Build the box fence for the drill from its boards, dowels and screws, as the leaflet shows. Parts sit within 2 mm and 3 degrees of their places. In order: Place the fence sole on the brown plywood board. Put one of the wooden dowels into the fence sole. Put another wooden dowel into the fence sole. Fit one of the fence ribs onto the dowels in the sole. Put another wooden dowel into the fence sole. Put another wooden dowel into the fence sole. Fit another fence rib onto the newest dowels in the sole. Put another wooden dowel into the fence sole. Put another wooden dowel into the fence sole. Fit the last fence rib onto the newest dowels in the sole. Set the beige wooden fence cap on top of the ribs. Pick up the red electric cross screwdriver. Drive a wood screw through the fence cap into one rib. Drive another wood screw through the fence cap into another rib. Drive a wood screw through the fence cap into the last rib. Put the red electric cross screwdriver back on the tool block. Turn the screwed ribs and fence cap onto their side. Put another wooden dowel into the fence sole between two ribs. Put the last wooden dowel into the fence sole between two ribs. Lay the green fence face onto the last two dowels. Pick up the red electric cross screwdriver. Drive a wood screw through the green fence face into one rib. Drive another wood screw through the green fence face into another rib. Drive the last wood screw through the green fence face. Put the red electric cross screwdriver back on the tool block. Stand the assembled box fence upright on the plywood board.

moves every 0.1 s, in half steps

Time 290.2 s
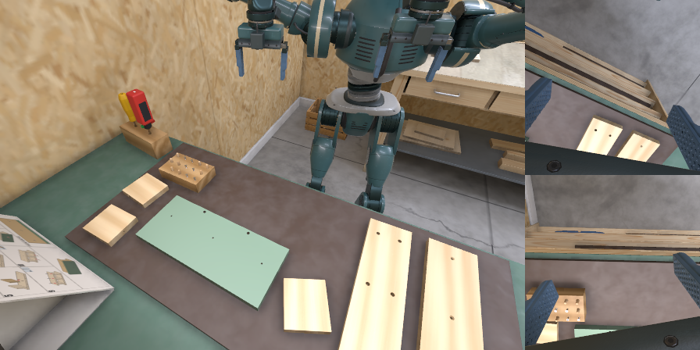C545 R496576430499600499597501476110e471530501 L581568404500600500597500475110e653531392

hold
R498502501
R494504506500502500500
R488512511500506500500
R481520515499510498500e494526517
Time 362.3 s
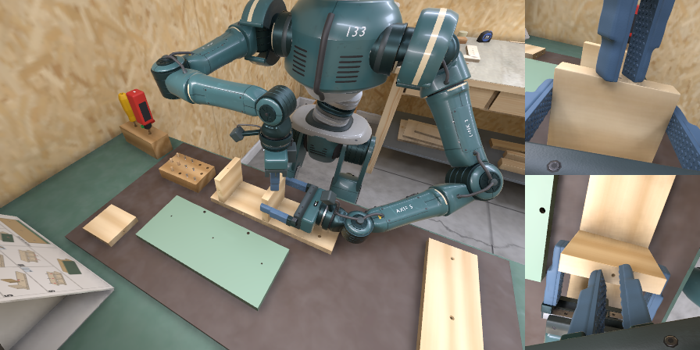C545 R502614359500600499502501600015e442565403 L500621361413496549549499587099e619610355

R484478509501502499500 L499504501496500490510
R467454523500506500500 L499502501
R451440538500510500500e456460541
R434442552500514500500e445464564 L503498500
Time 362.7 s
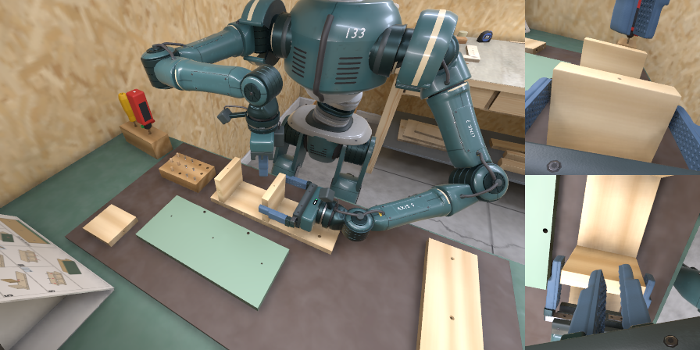C545 R494605365500600500507500600014e436560408 L500622362413500549549499587109e620608353

R419446560500518500500 L509496495e507488496
R413450566500518500500 L526482481503498497500e527478491
R413452568500518500500 L546470464507496490500
R412446567500518500500 L557468446515490478500
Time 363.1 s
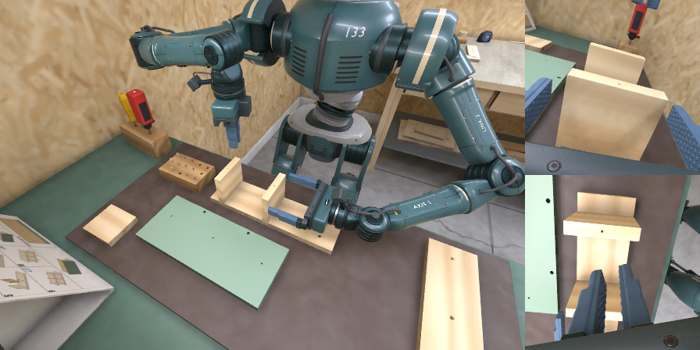C545 R476594379500600498520502598014e424556427 L507617356412503547547493588109e626603352

R412450567501518501500e463470607 L555484436521484464500e531464490
R419456560503516500500e475460601 L551500426531478451500e546420473
R434462552503514500500e485468586 L550514419538474442500
R452472537501510501500 L552518409538472436500
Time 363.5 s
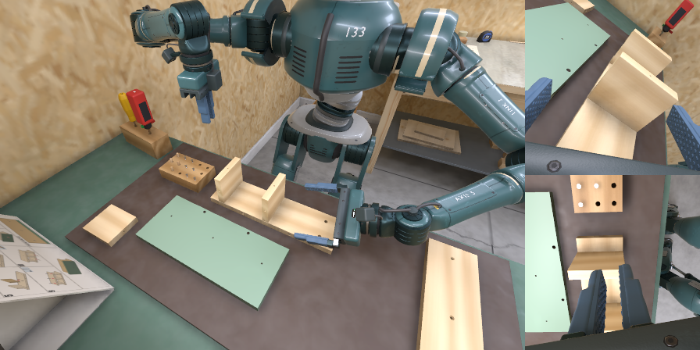C545 R462585390500600499530501595014e418549448 L517617342410524537527464589109e636586346

R471484522501506501500 L553520414540472435500
R486492508500504500500 L553518414540470435500
L553518417540470437500
L554516418540468437500
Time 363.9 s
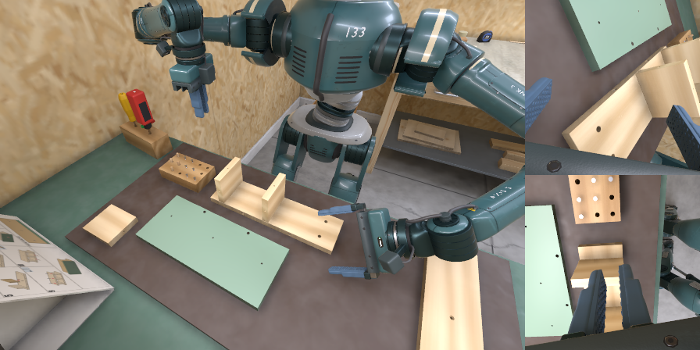C545 R458583393500600499533501594014e417548453 L529621322424557531480434572109e636572341

R500502500 L554516418536464439500
L555516415528456443500
L553514414523448448500
L553514414514440451500
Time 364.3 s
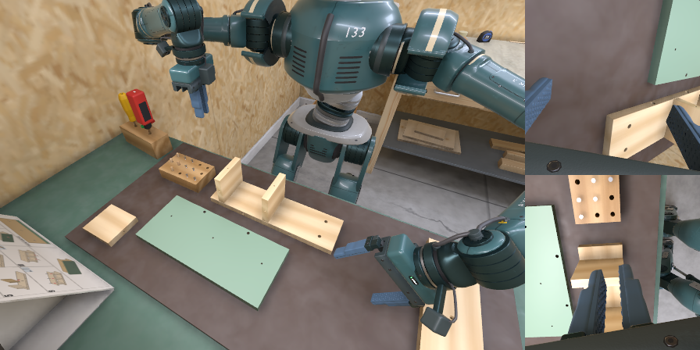C545 R458583393500600499533501594014e417548453 L540624306441577524438438548109e632566337

L555514412508436454500e486464488
L555512412504434455500
L556512411504432455500
L557512415505432453500
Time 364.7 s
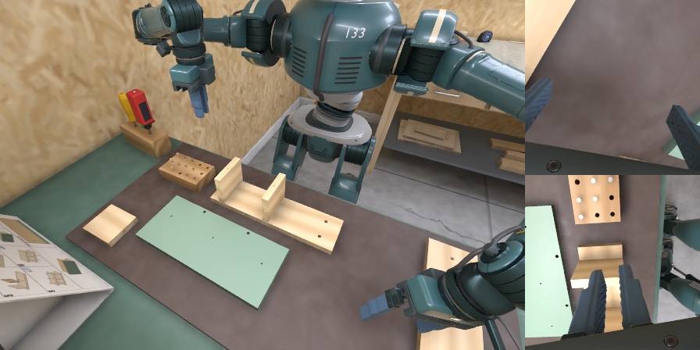C545 R458583393500600499533501594014e417549453 L551627287463593505407463507109e627559333

L557512418507434455500
L551508426505440459500
L545506438504448463500
L532506456502464473500
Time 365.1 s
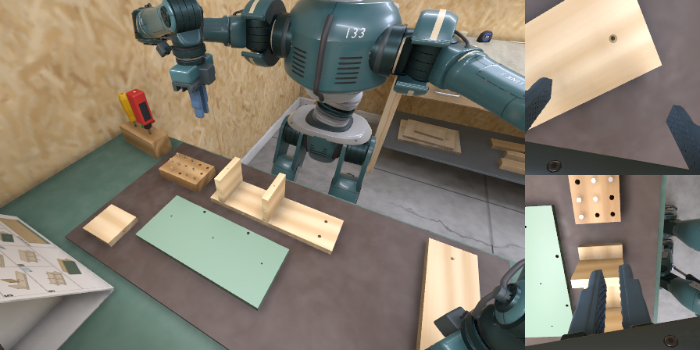C545 R458583393500600499533501594014e417549453 L564628270495600499408495460109e614557329

L519504474502478484500
L509504489502490493500
hold
hold
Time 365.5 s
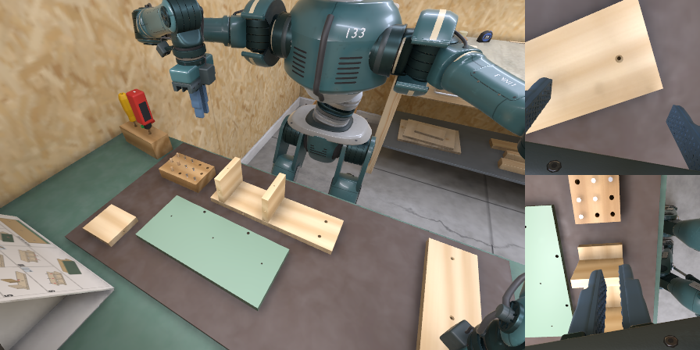C545 R458583393500600499533501594014e417549453 L566629267500600500411500454109e609557327

hold
hold
hold
R501500501
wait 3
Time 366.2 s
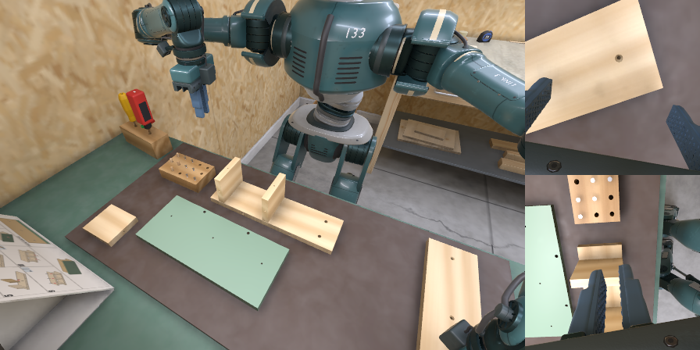C545 R458583393500600499533501594014e417549453 L565629267500600500411500454109e609557327

B500499496
B500497486
B501494471
B501490455
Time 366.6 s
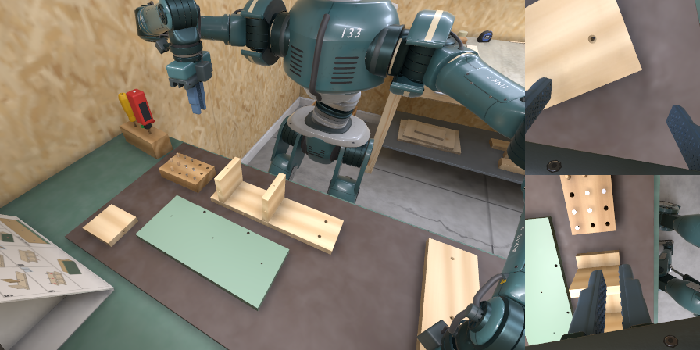C545 R455583397500600499537501593014e417549459 L557629267500600500409500458109e603557326

B501487443
R499502501 B501485434
B501485429
B501485427
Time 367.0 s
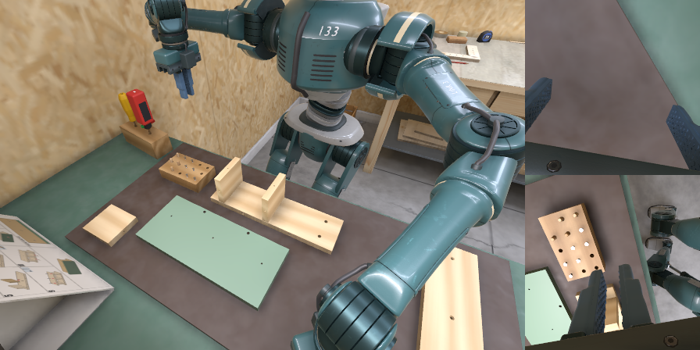C545 R443583419500600499554501584014e417549486 L519629272500600500403500476109e575557321

B501485429
B502486435
B501488444
B501490456
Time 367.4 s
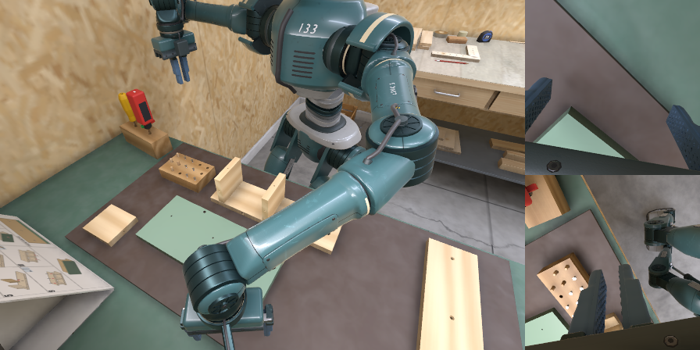C545 R434583445500600499570501571014e422549514 L478629285500600500400500497109e545557321

B501493470
B501497485
B501499491
B502497483
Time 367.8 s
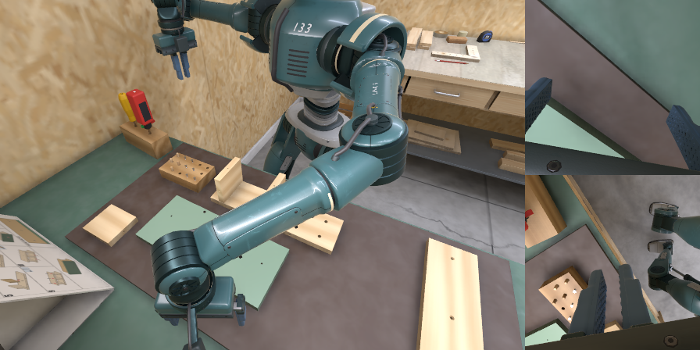C545 R433583451499600499574501567014e425549522 L469629289500600500400500502109e536557322

B504494466
B506491451
B507488439
B508486432
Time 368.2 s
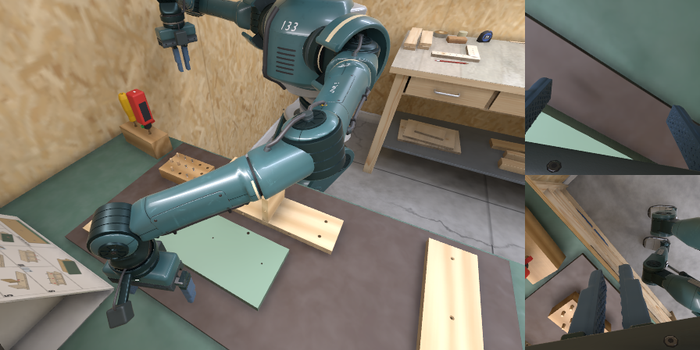C545 R430583469499600499583501555014e432549538 L441629304500600500401500517109e515557325

B509486428
B509486427
B508487430
B507488437
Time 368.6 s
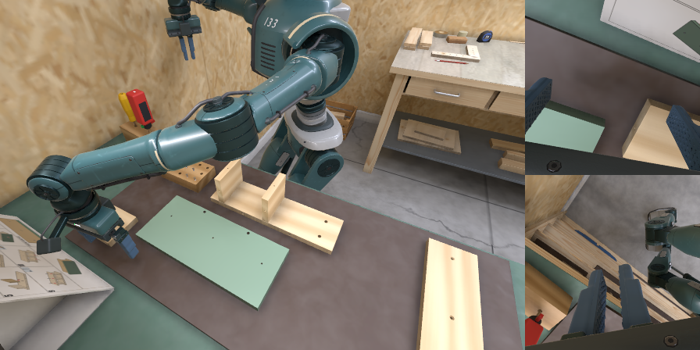C545 R429583492499600499592501539014e446549562 L409629327500600500406500535109e483557336

B506491448
B505493462
B503496477
hold
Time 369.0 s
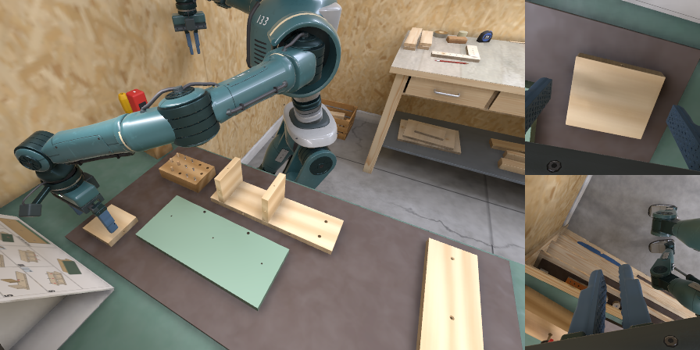C545 R432583506499600499596501528014e457549574 L392629346500600500411500546109e466557345

hold
hold
hold
hold
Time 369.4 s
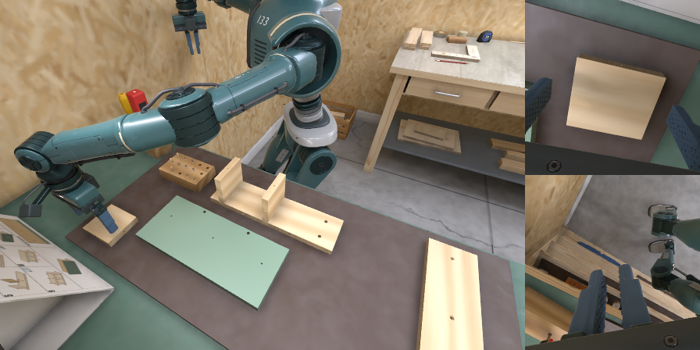C545 R432583506499600500596501528014e457549574 L392629345500600500411500546109e466557345

L491502505
L483506508500502500500
L487506508
hold
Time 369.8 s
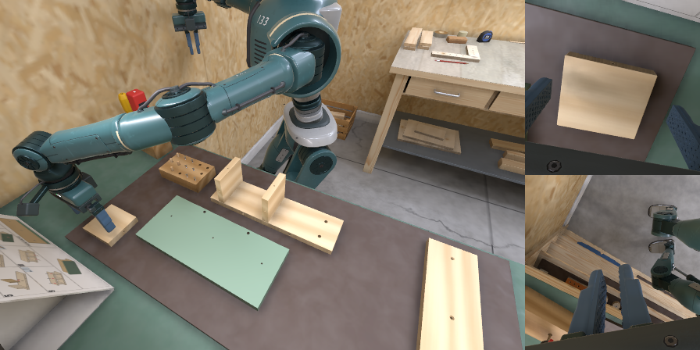C545 R432583506499600500596501528014e457549574 L390630347500600500412500547109e464558348

L500500500
hold
hold
L500502500
L502506500
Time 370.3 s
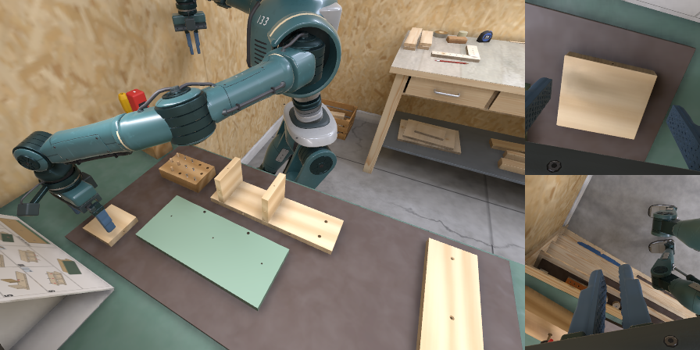C545 R432583506499600500596501528014e457549574 L390630347500600500412500547109e464558348

L504510499
L504516499
L504522499
L504528499
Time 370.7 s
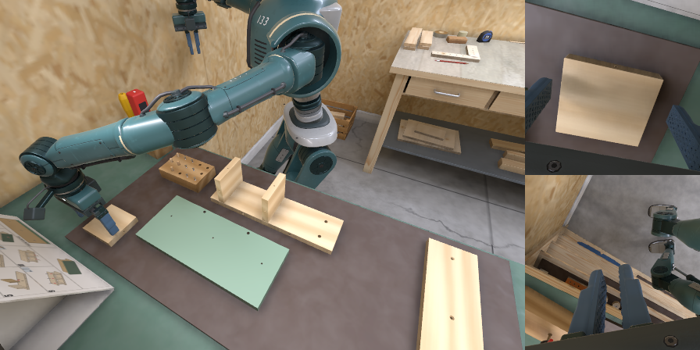C545 R432583506499600500596501528014e457549574 L390634347500600500412500547109e464560347

L504534499
L502538500
L500534500
L498524500
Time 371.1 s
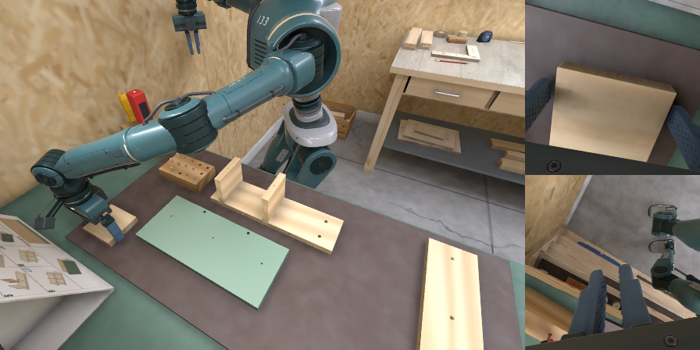C545 R432583506499600500596501528014e457549574 L391641347500600500412500547109e463564348

L498512500
hold
hold
L502500500500500500476
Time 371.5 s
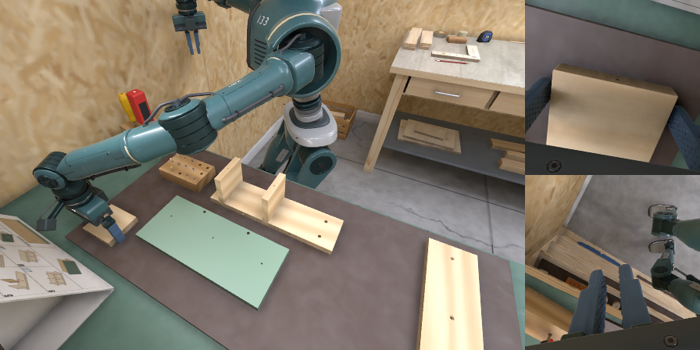C545 R432583506499600500596501528014e457549574 L391642347500600500412500547109e463564349

hold
hold
hold
hold
hold
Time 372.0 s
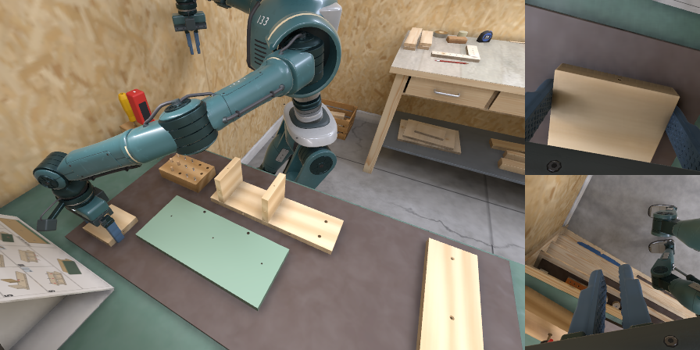C545 R432583506499600500596501528014e457549574 L391642347500600500412500547099e463564349

L498492500
L498484500
L500468500
L502458500
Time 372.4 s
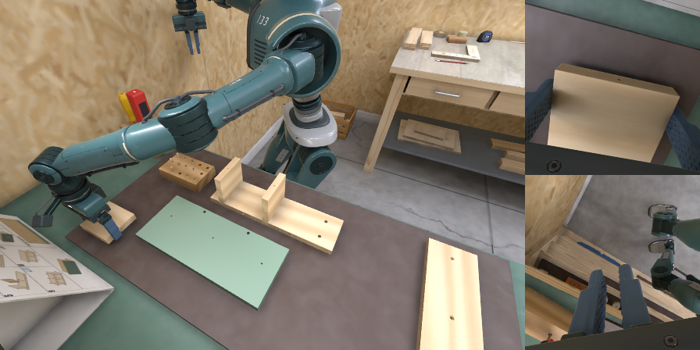C545 R432583506499600500596501528014e457549574 L391639347500600500412500547099e464563348

L500448500
L500450500
L500468500
hold
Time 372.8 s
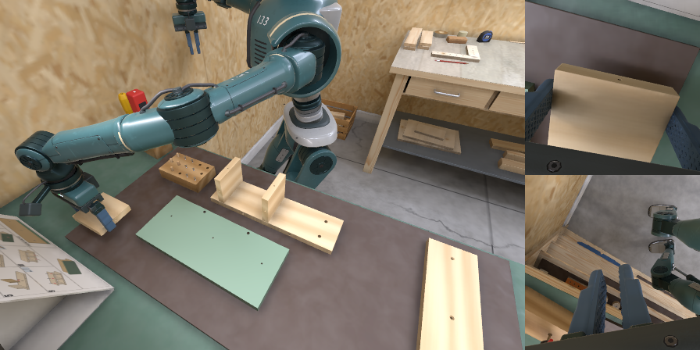C545 R432583506499600500596501528014e457549574 L391629347500600500412500547099e465558346

hold
hold
L500500502 B499501504
B498503515
B496505530
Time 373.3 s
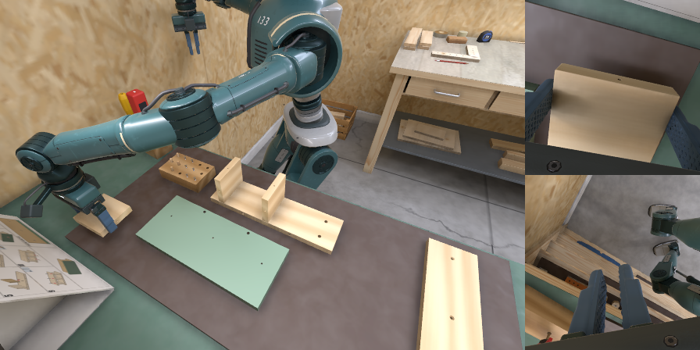C545 R431583504499600499596501529014e455549572 L393629344500600500411500545099e467558345

B494508545
B492510558
B491511566
B490512571
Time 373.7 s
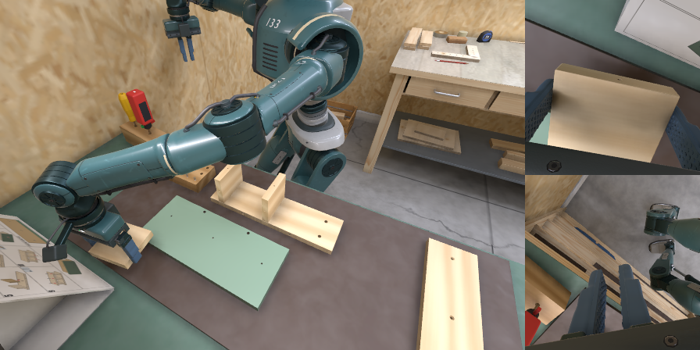C545 R429583488499600499591501542014e442549556 L413630324500600500406500533099e490558334

B489512572
B490512569
B491511563
B493509553
